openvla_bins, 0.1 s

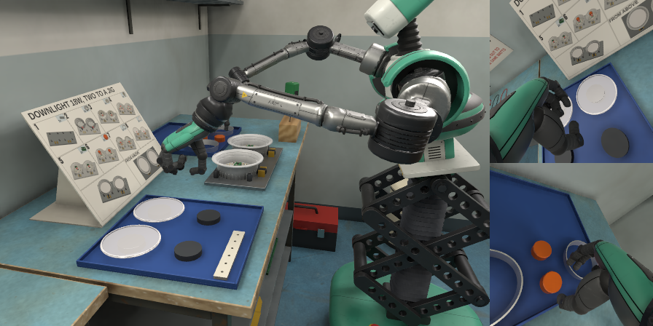R -90 -147 1439, -1 93 36, -52 -32 79, 52, tips 15 14 124, 24 80 126, 7 80 125, -10 40 67, -21 39 60. L -136 30 820, 1 93 36, 100 2 -6, 14, tips 17 -26 106, 18 -68 108, 6 -44 74, -10 -40 66, -21 -39 59. Base. Camera 1229, 0 -93 -36

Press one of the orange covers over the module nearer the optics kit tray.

128 128 128 128 128 128 138 128 128 128 128 128 128 128 128 128 128 128 128 128 128 128 128 128 128 128 128 128 39 128 128 128 128 128 128 128 128 128 128 128 128 128 128 128 128 128 128
